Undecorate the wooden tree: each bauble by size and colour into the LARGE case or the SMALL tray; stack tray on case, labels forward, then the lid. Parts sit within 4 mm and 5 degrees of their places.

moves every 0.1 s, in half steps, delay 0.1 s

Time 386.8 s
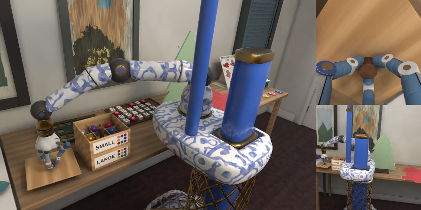C526 R397662434500600500430500429016t500484646i514508646m486508647e466566463

R496408495499484498500
R496410497499476498500
R498410501500470500500
R505414506500462500500
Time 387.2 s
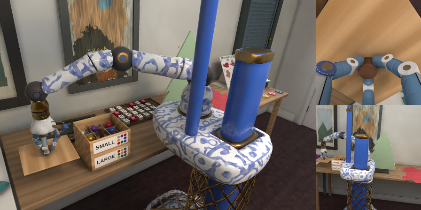C526 R396643433500600500438500421016t500484646i513508646m486508647e467555464

R513420514499456498500
R526434525499452498500
R536450534500448500500
R547466542502448499500
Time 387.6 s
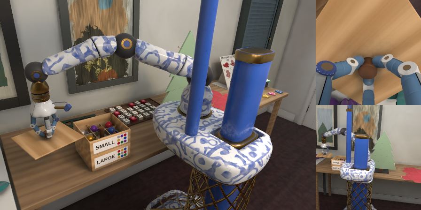C526 R399627436500600500466500406016t500484646i513508646m486508647e471542469

R553480545501448497500
R557492548499450498500
R560500551499450498500
R562504550501452497500
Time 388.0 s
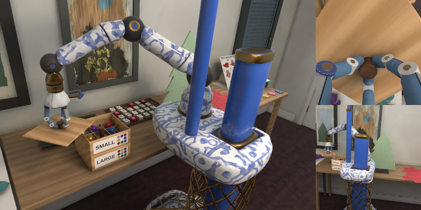C526 R410623445500600500504500400016t500484646i513508646m486508647e477528479

R562508550501452497500
R562510550500454500500
R563512552500454500500
R562512550501454497500
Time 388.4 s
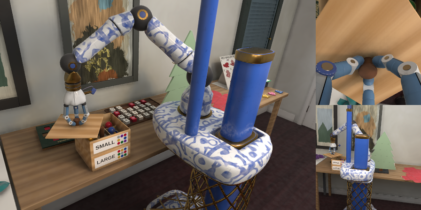C526 R423625456499600500538500408016t500484646i513508646m486508647e484519489

R559512549501452497500
R556512546499454498500e529484546
R551510542499458498500
R543508533501464497500
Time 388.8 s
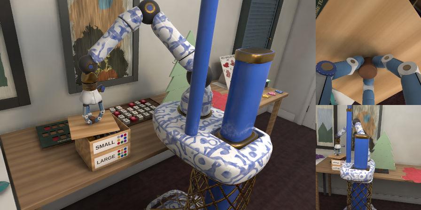C526 R435628467500600500568500426016t500484646i513508646m486508647e491514498

R529504524502474499500
R515502513500486500500
hold
hold
